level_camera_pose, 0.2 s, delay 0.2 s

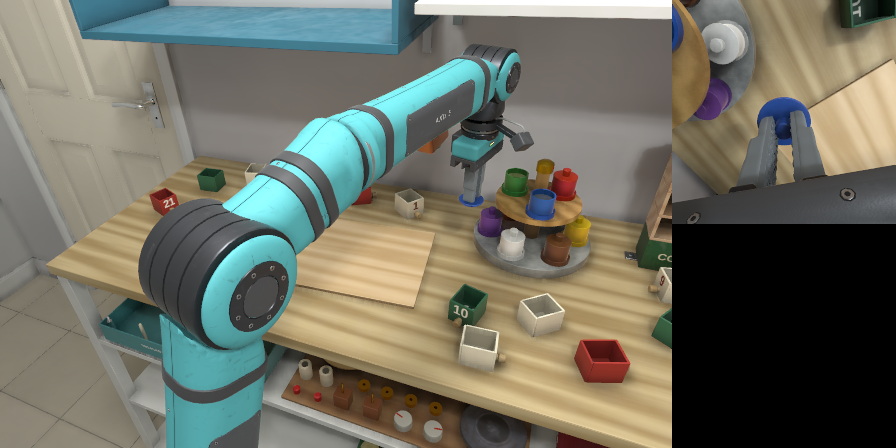R 229 465 760, 0 100 0, -65 0 -76, 13. Camera 641, -3 57 82, 100 6 0
R557616440500600500435500424013

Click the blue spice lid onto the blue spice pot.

R585611442500600500435500424000
